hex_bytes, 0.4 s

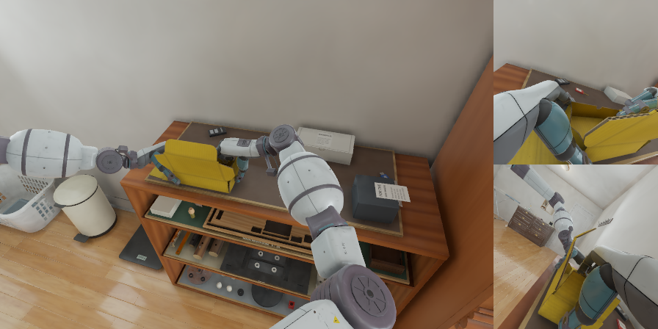R -114 638 681, -47 87 16, -83 -49 26, 68, tips 23 -6 152, 21 112 155, 8 55 93. L -256 677 742, 83 51 -23, -30 5 -95, 109, tips 20 14 151, 30 -121 156, 7 -111 155. Base. Camera 715, -3 68 74, 100 5 0

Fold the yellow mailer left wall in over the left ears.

8017B77D17E380180394B7F880E8077FF7DA8008008008008008008008008008003567F47FE7FA800800800800800800800800800
